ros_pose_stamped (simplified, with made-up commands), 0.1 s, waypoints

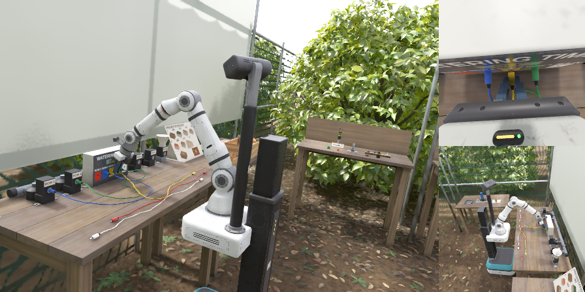R 674 66 68, 43 3 -90, 7 -100 1, 12. Base. Camera -535 1355 620, 42 -88 -21, -89 -45 11
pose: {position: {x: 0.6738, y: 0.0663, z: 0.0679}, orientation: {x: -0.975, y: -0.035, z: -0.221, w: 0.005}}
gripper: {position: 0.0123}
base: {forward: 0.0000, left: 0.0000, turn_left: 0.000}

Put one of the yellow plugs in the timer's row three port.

pose: {position: {x: 0.6831, y: 0.0650, z: 0.0677}, orientation: {x: -0.975, y: -0.033, z: -0.221, w: 0.006}}
gripper: {position: 0.0001}
base: {forward: 0.0002, left: 0.0000, turn_left: 0.000}
